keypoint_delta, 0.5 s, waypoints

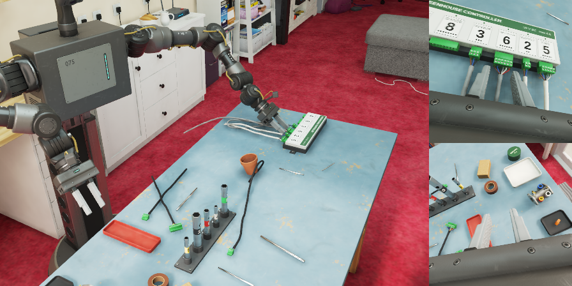R -345 766 927, 52 71 -48, -68 0 -74, 33. L 287 938 1646, 70 61 -38, -48 0 -88, 37. Base. Camera 966, -1 52 85, 100 2 0

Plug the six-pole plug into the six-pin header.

R499500500501500500501500500 L504500497507500513493500487 B500500500
